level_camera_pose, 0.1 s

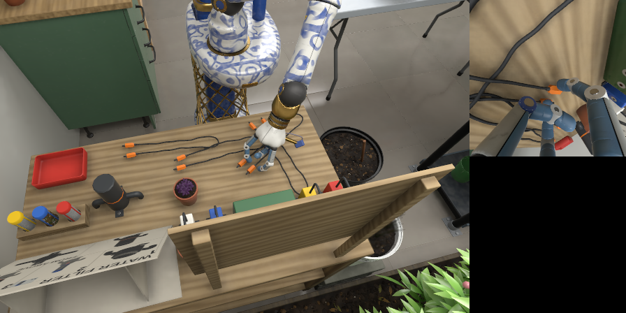R 75 794 468, -32 89 -33, -60 -46 -65, 36, tips 0 28 103, 21 12 146, -22 12 146. Base. Camera 818, 0 85 52, 100 0 0
R519698367468589467440454435036t500500500i500500500m500500500 B500500500

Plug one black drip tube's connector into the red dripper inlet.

R518701367469589466440454435036
